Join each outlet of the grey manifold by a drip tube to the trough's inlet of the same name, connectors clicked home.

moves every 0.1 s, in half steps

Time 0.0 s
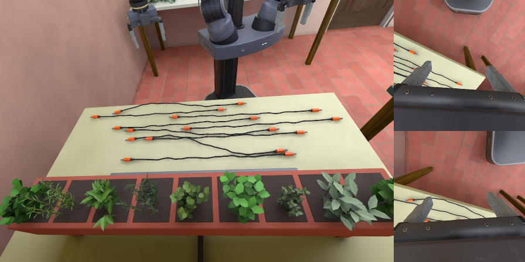C552 R441590448500600500592500538110e488502504 L583583437500600500592500538110e610508509

R501498503 L501498503
B502498498
B507493494
B514485487
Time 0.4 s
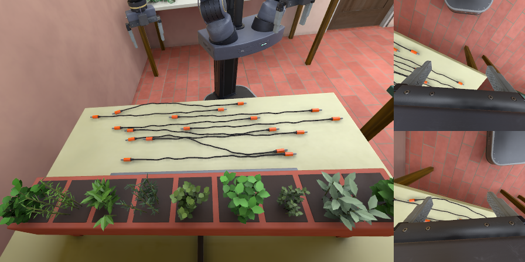C552 R439589448500600500593500537110e487502503 L581582434500600500593500537110e609508507

B522477481
B528471475
B533465470
B537460466
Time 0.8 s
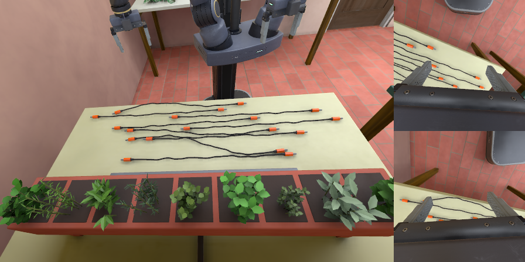C552 R426590441500600500595500531110e477502493 L567583418500600500595500531110e599508488

B542455462
B544453460
B545451459
B545451459
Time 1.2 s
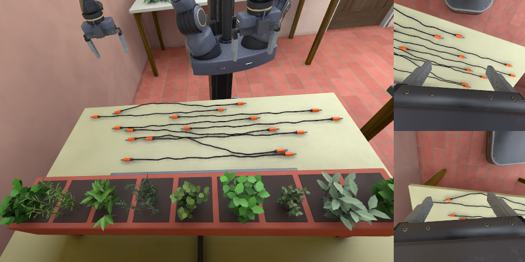C552 R402590432500600500598500519110e459502477 L539583392500600500598500519110e580508458

B545451459
B542454461
B540457463
B536461467
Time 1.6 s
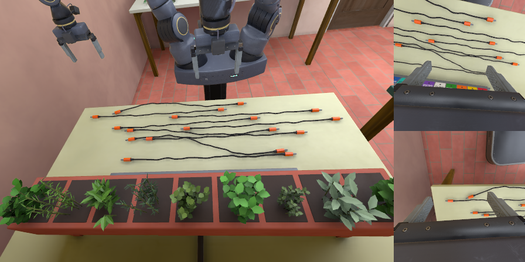C552 R374590426500600500600500506110e440502465 L505583369500600500600500506110e557508431

B531467472
B525474478
B519481483
B511489490
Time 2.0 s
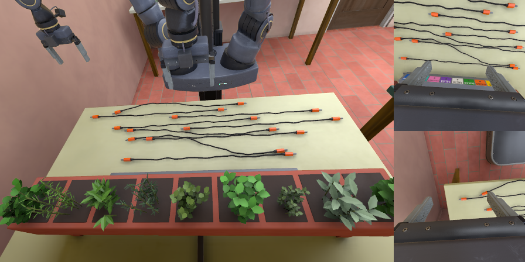C552 R361590424500600500600500499110e427502459 L488583359500600500600500499110e542508416

B505495496
hold
hold
hold
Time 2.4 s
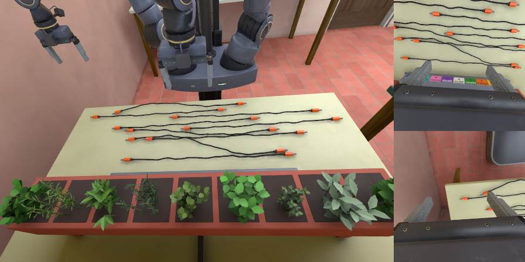C552 R361590425500600500600500499110e426502458 L488583358500600500600500499110e540508414

hold
R514506482496514500460 L519508496496486500460
R530514462491528501460 L540518490492470499460
R543520444490534503460 L559526486490466498460
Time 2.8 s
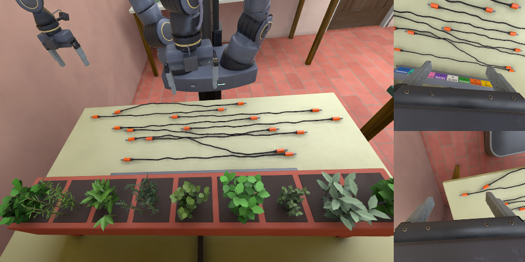C552 R365592419499600496599500485097e426502458 L493586357501600496599499513110e542507416

R548526431490536503460 L569532482490466498500
R550528425490534503460 L574534479490466498460
R554530422490534503460 L575536478490466498460
R554528422490534503462 L574536479491466496460
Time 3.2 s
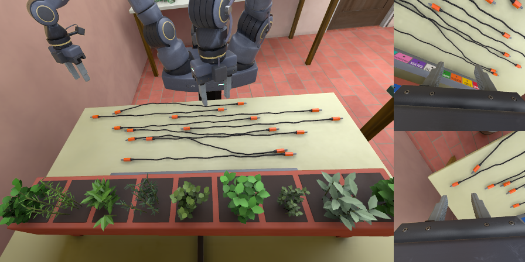C552 R376599402495599490592500460040e426502458 L509594352504599490592500538054e547506418

R553528424490534505500 L576536480491466496462
R554530422490534505500 L579536479491466495500
R554530422492534505500 L577536478491466495500
R554530420492536505500 L575538478491466495500
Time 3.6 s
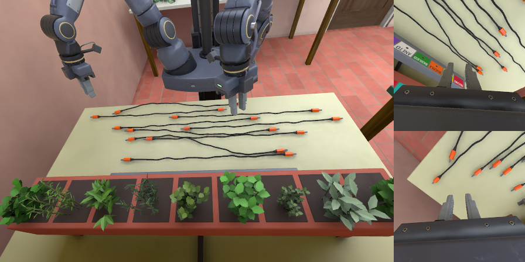C552 R387606384488598486579501438023e422503451 L525602347511598485579500561023e548506417

R553528424492534505500 L574536479494466493500
R553528424493534506500 L576536480494466493500
R554530422493536508500 L577538478492466493500
R554530422493536508500 L577538478492466493500
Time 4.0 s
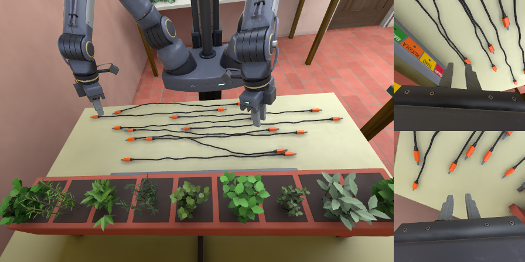C552 R399613367480597485560501420023e420506437 L542611341520597485561500580023e547508413

R551528423493534508500 L574536479495468492500
R553530424493534508500 L574536479495466492500
R553532424495536509500 L575540478495466492500
R550536425496536509500 L573542479495466492500
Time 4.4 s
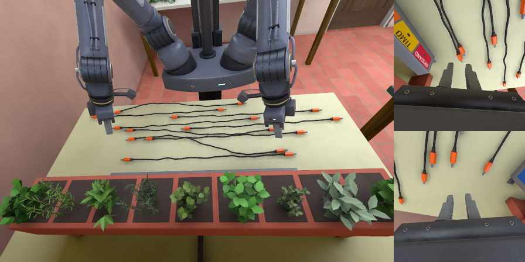C552 R410620349470595489537501407023e426511417 L558619336530595488538500592023e544513405

R550542427496534509500 L572548481497466490500
R544548436496534509500 L564552484497466490500
R535550449496534509500 L553554486497466490500
R524546464496534509500 L536548490497466490500
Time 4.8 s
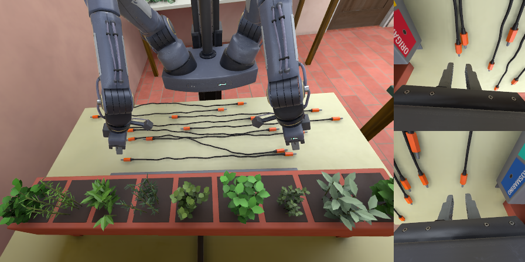C552 R419631336461592496512501401023e438521397 L571631333539592496512499599023e541523394

R514538480496530509500 L521540495497470490500
R507522494498518506500 L511520500498482495500
L503506503
L501498503500500500500
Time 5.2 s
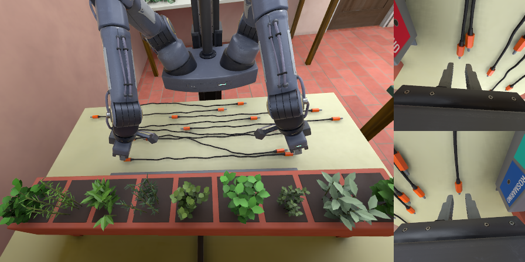C552 R420635334457591500500500400023e444527390 L573635332542591499501500600023e538529389

L499498502
hold
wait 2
R501496503 L499496502
hold
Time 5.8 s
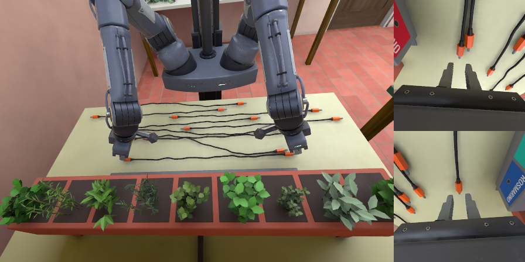C552 R420635334458591500500500400023e443527391 L573635332542591500501500600023e538529389

L501498503
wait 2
R499510502500502500500 L501514503
R499520502 L502530501500502500500
R500524500 L502536501
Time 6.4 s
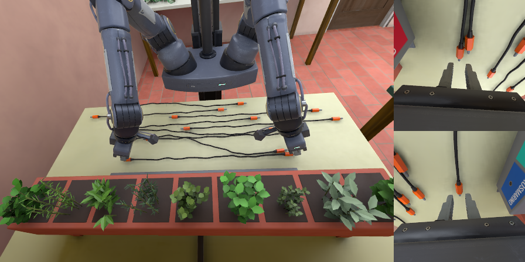C552 R420637334458591500500500400023e444528389 L573638332542591499502500600023e537531388

R499522502 L500532500500504500500
R501518503 L499522497
R501516503500502500500 L498512493500502500500
R501514503 L494504489
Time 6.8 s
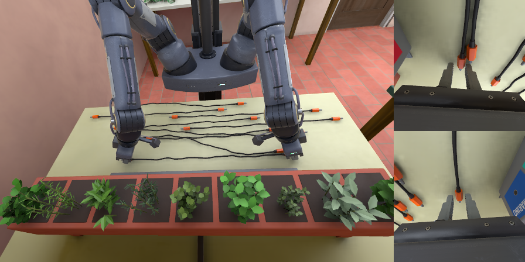C552 R420642334458591500499500400023e445531387 L573644331542591499504500600023e537534385

R499510502 L487500491
R499506502 L481500495
L478498500
R501500503 L486498503
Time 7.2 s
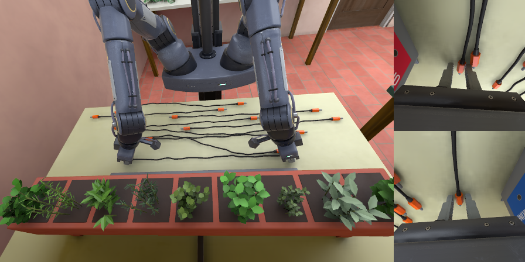C552 R420644334458591501499500400023e445532386 L569644329542591499504500600023e535535385

hold
hold
R502498501500500500477 L501500503500500500477
hold
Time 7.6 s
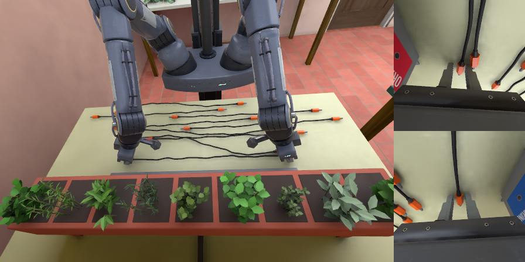C552 R420644334458591501499500400023e445532386 L568644330542591499504499600022e534535385

hold
hold
L500498500
hold
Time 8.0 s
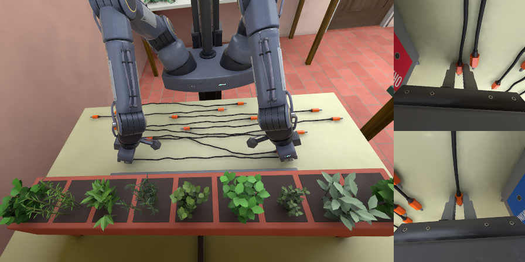C552 R420644334458591501499500400014e445532386 L568644330542591499504499600014e534535385

hold
hold
R506478502500494500500 L499478504497508501500
R513456501500486500500 L494456504497514501500
R521434502500476500500 L492432505500522500500
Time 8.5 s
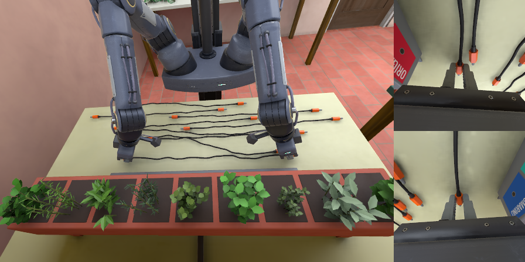C552 R421640334458591499504500400014e445529389 L568640330542591496509501600014e535531388

R525420501500470500500 L490420505502530501500
R532410501500466500500e484448554 L487412506500532500500
R536410501500466500500 L486412508500532500500
R543414499500468500500 L486416508500532500500
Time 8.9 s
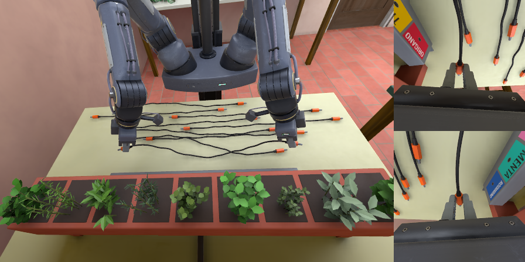C552 R428621334459591488528500404014e442517400 L565622331540591486532500595014e539518400

R555420498500468500500 L486424508500532500500
R565428497500466500500 L486434509500534500500
R574436497500466500500 L484444513500534500500
R581448495500468500500 L483458515500532500500
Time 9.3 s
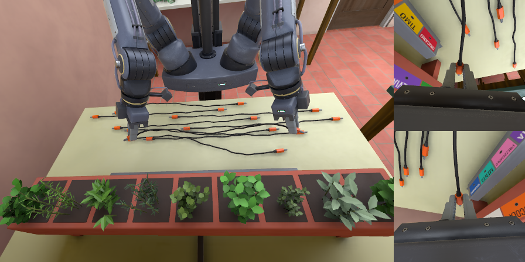C552 R442606333464591478551500414014e443511409 L562607332535591477555500583014e545509411

R588460495500466500500 L483470515500532500500
R591472497500466500500 L484482513500532500500
R594476496501466498500 L485488516500532500500
R595480494501468498500 L485494516500532500500
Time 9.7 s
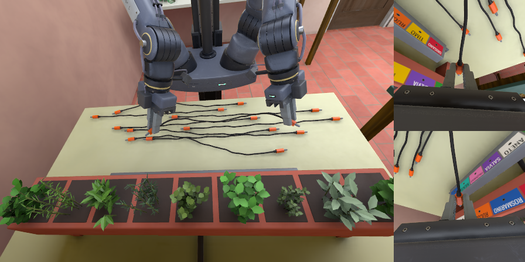C552 R459599332469591471569500428014e446509411 L558603335529591470572500570014e551505418

R595484492500468500500 L483498515500532500500
R592488489500468500500 L486506509500532500500
R591494481500466500500 L486518503502532501500
R581508469498466499500 L486542492502532501500
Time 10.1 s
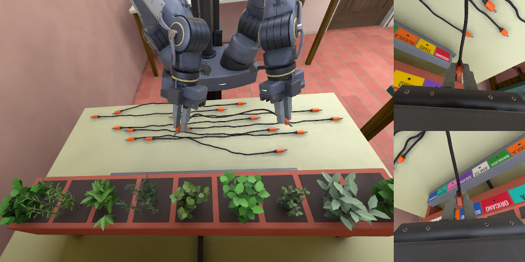C552 R480596330478591465585501447014e453511408 L555603337521591464587500550014e556504420

R562522457499466497500 L489566479500532500500
R533532453501466498500 L493580469500532500500
R510536452500466500500 L496584466499534502500
R498534454498468499500 L498582467499534502500
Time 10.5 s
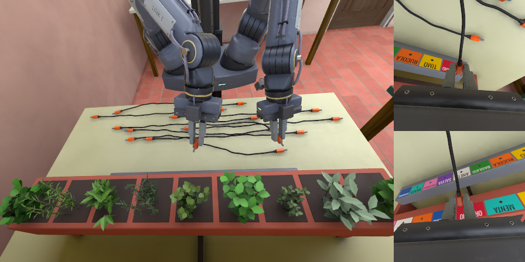C552 R491603319489591460597501474014e455517400 L553621331510591460597500523014e557511408

R499530459498468499500e475532465 L499574470499532502500
R498522467500468500500 L500560477500530500500
R499512476500474500500 L499544485498524499500
R500504489498486499500 L498520495497514501500
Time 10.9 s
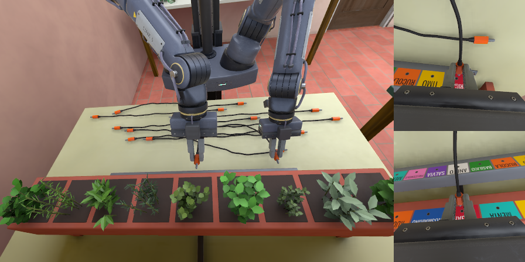C552 R491608310498591458600500497014e450523394 L553635325501591459600500501014e562520397

L499504502
hold
R497498501
R499498497 L499498497
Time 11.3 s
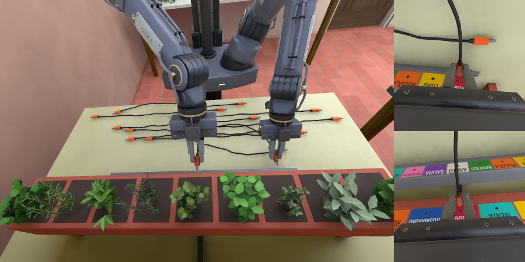C552 R491608310499591458600500499014e450523394 L553636325499591458600501499014e564520396

R499498487 L499498485501504498500
R499498476 L499498474503506499500
R497500473 L500498472
R499500480 L500498478
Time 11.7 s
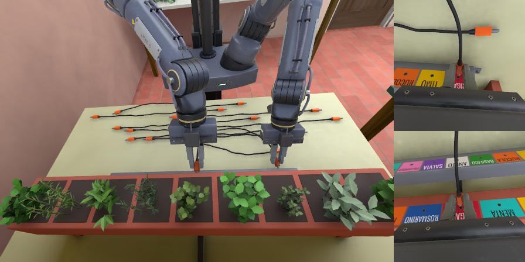C552 R491608305499591458600500498014e450526391 L553636320498591460600500496014e566523394

R498498482500500500500 L498498484
R499498485 L498498484
R499498491 L499498491
hold
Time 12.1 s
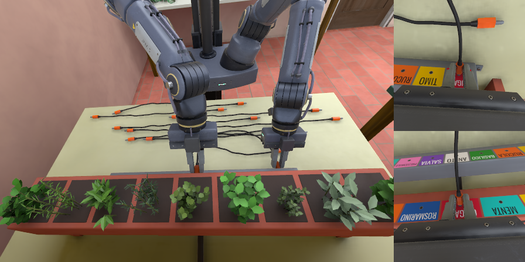C552 R491608303499591459600500498014e451528389 L553636317498592460600500497014e567525393

R498498495
hold
R498498495 L500498496
R498498484494500500500 L499496485494500500500
R496496471492500499500 L498494471491500501500
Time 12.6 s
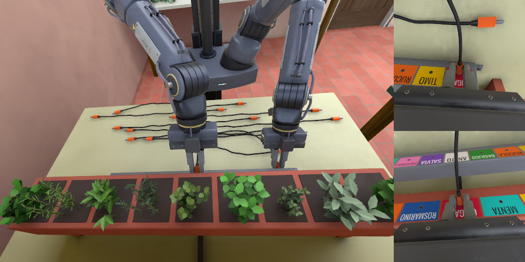C552 R491608302499591458600500498014e451529389 L553636316498591459600500496014e567525392

R495496464489500500500 L498494465489500500500
R493496457 L499492459487502499500
R493494457487502499500 L499492459
hold
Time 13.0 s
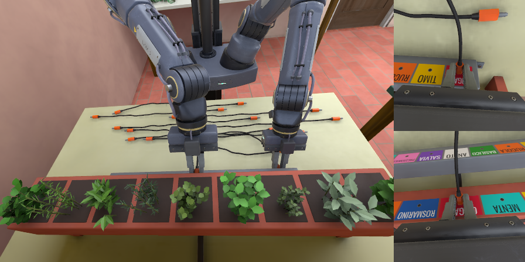C552 R491608300499591458600500498014e452531387 L553636314499591458600500496014e567527391

hold
R498496489496500499500 L499494491497498501500
R500498506503500499500 L501498509504498501500
R500498511 L501500513
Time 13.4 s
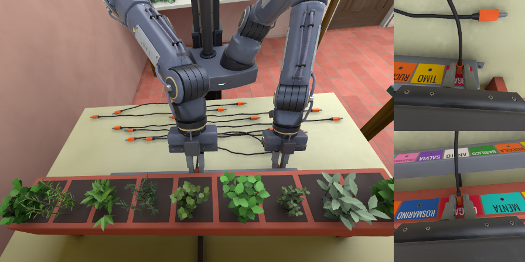C552 R491608300499591459600500499014e452530388 L553636314498591459600500496014e567526391

L500500511503500499500
hold
hold
R499498504502500501510 L500500506503500499510
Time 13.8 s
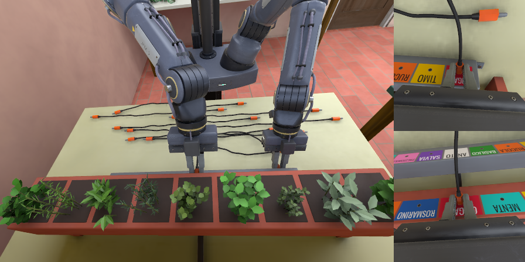C552 R491608300499591459600500499014e452529388 L553636314499591460600500496014e567525392

R499498502 L501500503
R499498502
hold
L499498502
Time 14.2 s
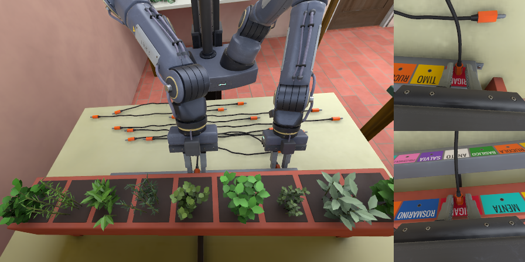C552 R491608301499591459600500499024e452529388 L553636315499592461600500496024e567526392

hold
hold
hold
R500490511500504500500 L499476515500496500500
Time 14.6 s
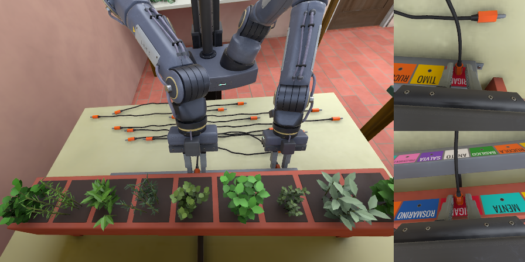C552 R491608301499591460600500498024e452530388 L553636315499592461600500497024e567526392

R500480522500508500500 L499452530500490500500e500466532
R497470529498516499500 L500434539498480499500
R493470529498526499500 L500426539498470499500
R481472538500530500500 L502422539500464500500
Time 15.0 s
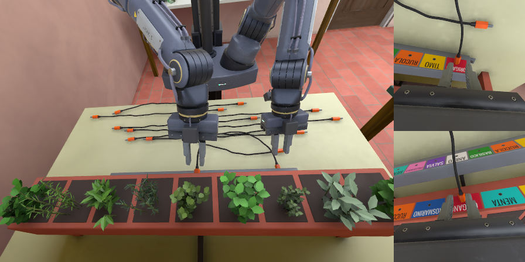C552 R490602307493591459599500483024e453524392 L553621323506592460599500514024e564516401

R469478548500530500500 L503426542500462500500
R451490554500530500500 L505444538500462500500
R437504557500530500500 L506464528500462500500
R434514554500530500500e476476529 L507488520500464500500
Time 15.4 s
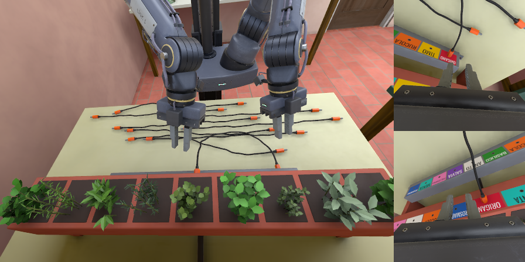C552 R479601318484591462592500461024e451516401 L555610330517592463591500542024e559508412

R430520552500532500500e477482526 L508502514500464500500
R429526552502532501500 L507512509499462497500
R432526549502530501500 L507516509499464497500
R430526548500530500500 L507516509500464500500
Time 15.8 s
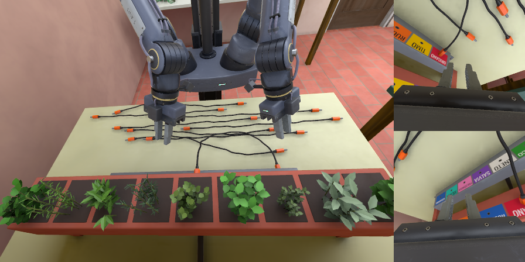C552 R463607328476591467581500441024e446513406 L556613332527591469576500565024e551509410

R430526548499530502500 L508516507500464500500
R429528550499530502500 L509518505498462499500
R433528547500530500500 L508518507498464499500
R430528548500530500500 L508516507500464500500
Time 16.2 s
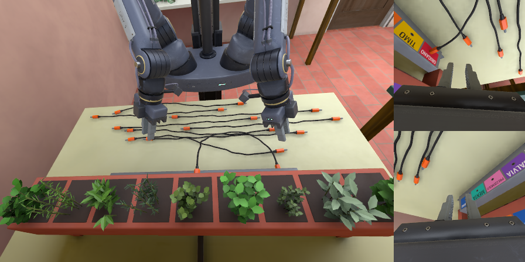C552 R448614339469591473565500424024e443510410 L558617333535591478554500584024e544512406

R432526549500530500500 L508516507500464500500
R431528551502532501500 L508520507500462500500
R433530547500530500500 L508522507500464500500
R433534545499530502500 L510526508499464497500
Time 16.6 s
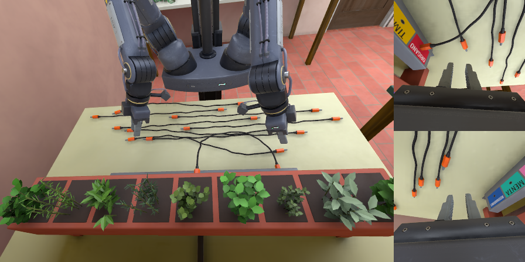C552 R432620349463591481545500411024e441510412 L560622334540591488529500596024e539517401

R438538545499530502500 L509530510499464497500
R443546542500530500500 L508538507500462500500
R451550537500530500500e494520470 L510544508500462500500
R467546526502530501500 L506542507500464500500
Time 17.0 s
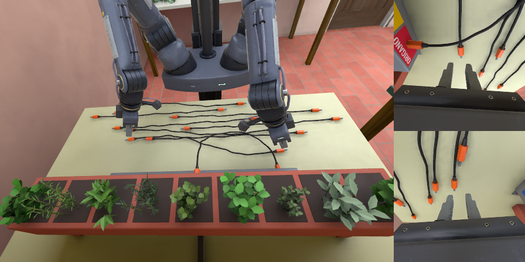C552 R420631357459591490523500403024e440512408 L561631336542591500500500600024e534524395

R478538517502528501500 L504538506500468500500
R491520507499516502500 L503522503500480500500
R499506504 L503506503
hold
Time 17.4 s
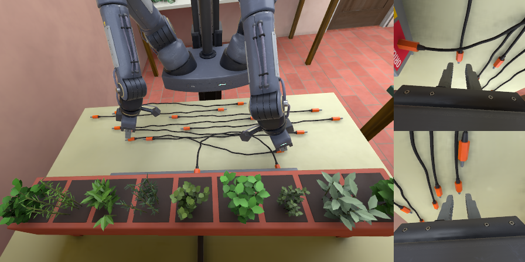C552 R418635358458591495513500401024e441515403 L562635336542591506487499599024e532529391

R502498501500500500500
hold
R501500503 L502500501
R501510503 L502510501497502507500
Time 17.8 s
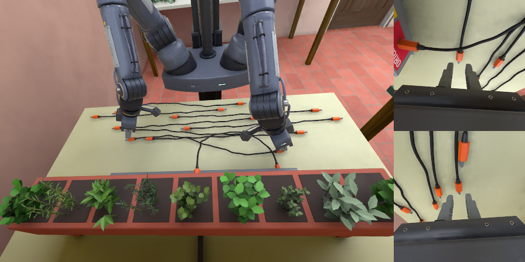C552 R419636358458591495513500401024e441515403 L562636336541591505488500599024e533529391

R499522502 L504522501496504516500
R499526502 L504528501499506519500
R501526503 L503528503500506517500
R501526503 L499524502498502510500
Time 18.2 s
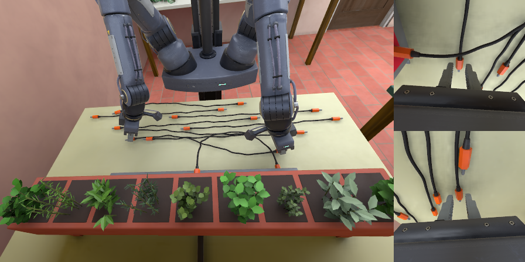C552 R419642358458591495513500401024e443519399 L563642336530595503492500600024e540529389

R501522503 L499520502499500504500
R499512502 L499512502
hold
L501500503
R501498503498500499476 L501500503500500500476
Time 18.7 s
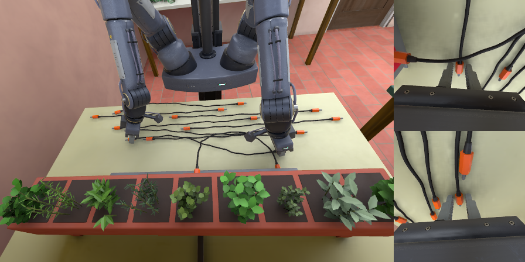C552 R418644358458591495513500401024e444521397 L562644336529596502492500600024e540530388

hold
R501498503500500500500
hold
R500500500
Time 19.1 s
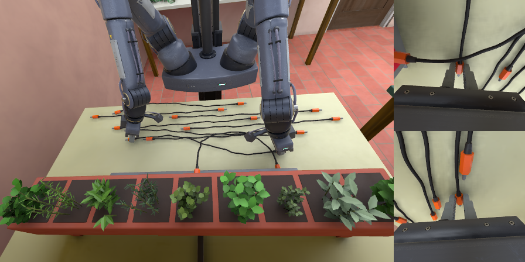C552 R419644358458591494513500401014e444520397 L562644336529596503492500600014e540530388

hold
hold
hold
R505480508500494500500 L495478507500508500500
R509456514500488500500 L492456514500516500500
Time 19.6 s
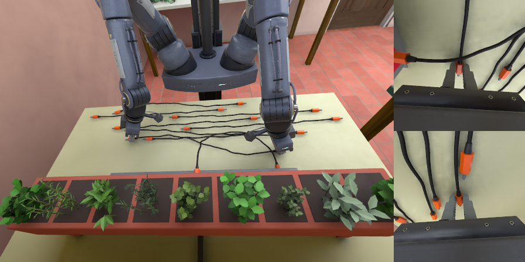C552 R419644358458591494514500401014e444519398 L562644336529596503492500600014e540529389

R513434522500480500500 L487434523500524500500e515448544
R518422524500472500500 L484422526500530500500
R522416526500470500500 L483414528500534500500
R526410523500470500500 L484410526500536500500
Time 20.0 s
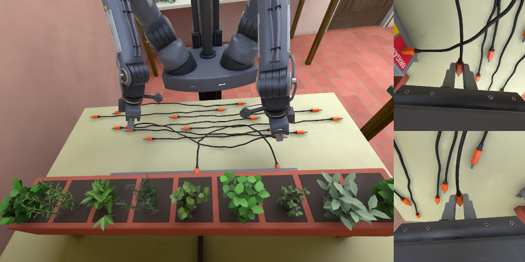C552 R423627363460591486533500406014e439508415 L559627341529596495516500599014e544516401

R535412516500470500500 L483410521500536500500
R547418507500470500500 L486414514500536500500
R560430493500470500500 L490424503502534501500
R570444480500470500500 L494434493502534501500
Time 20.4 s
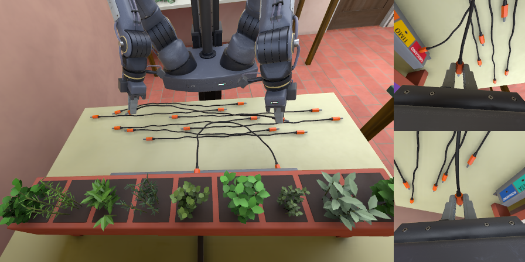C552 R430611365464591478552500414014e434502432 L556610344527596488539500592014e551507414

R578458466502470501500 L500446483500536500500
R580472458500470500500 L503460475500536500500
R581484452500470500500 L507472471500534500500
R579492451500470500500 L508478469500534500500
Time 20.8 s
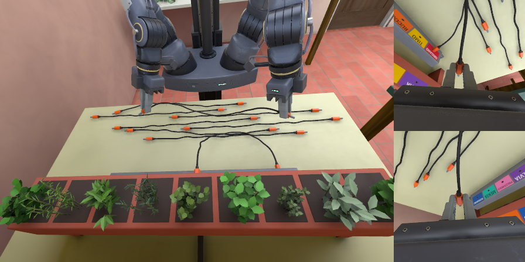C552 R447603357470591471570500428014e438503429 L556600340523596482562500578014e557505417

R580496449501470498500 L507482466500536500500
R578500449499468497500 L507486466500536500500
R575512445498468499500 L507492460498536499500
R567524442498470499500 L507498455497534501500
